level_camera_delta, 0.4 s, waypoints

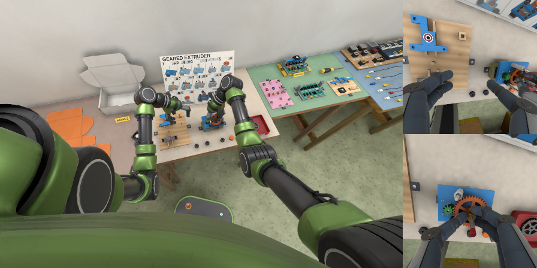R 75 772 485, 4 100 4, 90 -5 44, 6, tips 0 -12 146, 12 10 147, -12 11 147. L -107 733 463, 23 97 6, 94 -24 23, 60, tips 0 39 145, 12 -38 146, -12 -38 147. Base. Head 13 63. Camera 861, 0 89 45, 100 0 0

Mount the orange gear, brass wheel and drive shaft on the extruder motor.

R500502500500500500508t500495500i500504500m500505500 L500500500500500501501t500500500i500499500m500500500 B500500500 E499499
